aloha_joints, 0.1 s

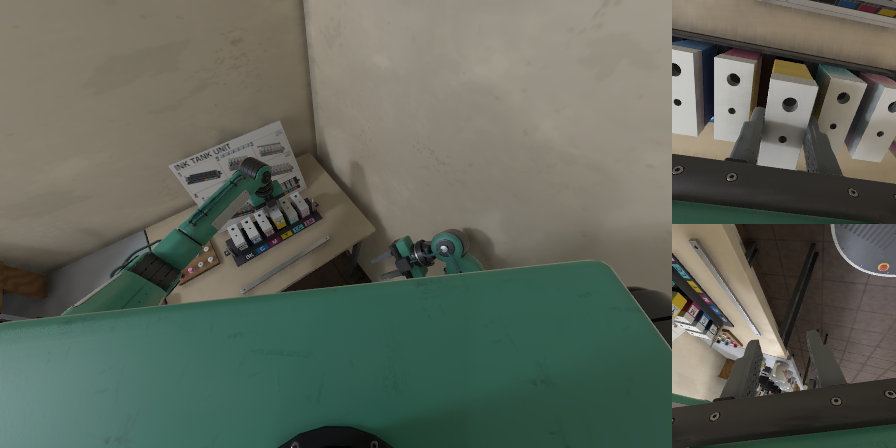R joints -21 24 -4 130 -121 86 -101, 316 -160 185, 4 67 -74, -82 -40 -41, 44. L joints 36 24 -49 81 42 -92 66, 603 180 113, 0 0 -100, 47 -88 0, 36. Torso joints 855. Base. Head -6 61. Camera 120 -7 828, 49 -5 -87, -11 -99 0
[0.637, 0.418, -0.847, 1.421, 0.727, -1.608, 1.155, 0.33, -0.363, 0.413, -0.078, 2.264, -2.103, 1.509, -1.768, 0.40, 0.855, 0.000, 0.000, 0.000, -0.106, 1.058]

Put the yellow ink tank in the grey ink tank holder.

[0.635, 0.416, -0.848, 1.414, 0.725, -1.602, 1.152, 0.00, -0.363, 0.413, -0.077, 2.264, -2.103, 1.509, -1.769, 0.40, 0.855, 0.000, 0.000, 0.000, -0.104, 1.058]
